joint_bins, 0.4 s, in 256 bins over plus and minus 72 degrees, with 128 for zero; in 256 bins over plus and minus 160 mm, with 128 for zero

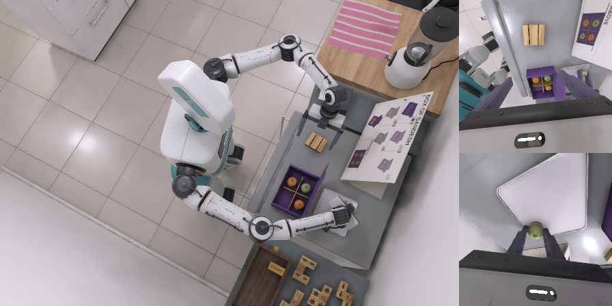R joints 84 20 -97 46 102 -56 -23, 697 -139 875, 30 30 -91, -71 70 0, 42. L joints 94 31 -77 83 108 -92 -50, 494 85 1051, -9 -33 -94, 97 -25 -1, 128. Torso joints 369. Base. Camera 366 -411 2388, -15 26 -95, 97 22 -9

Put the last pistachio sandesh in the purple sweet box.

137 132 125 136 130 123 134 78 128 128 128 128 128 128 128 255 127 128 128 128
